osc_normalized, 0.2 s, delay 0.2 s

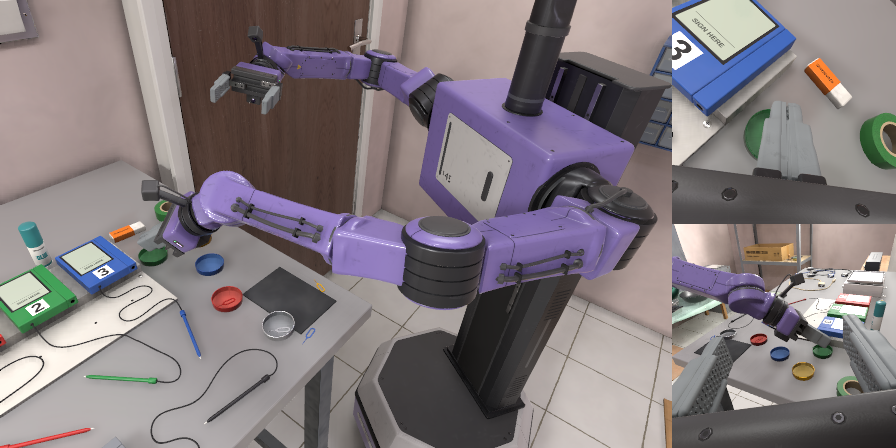R 507 -262 213, 49 87 -7, 87 -48 12, 94. L 708 -77 38, 68 -44 -59, -40 -89 21, 0. Camera 607 590 534, -28 -75 -59, -95 32 5

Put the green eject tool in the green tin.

[0.000, 0.000, 0.000, 0.000, 0.000, 0.000, -1.00, 0.021, -0.002, -0.043, 0.000, 0.000, 0.000, 1.00]
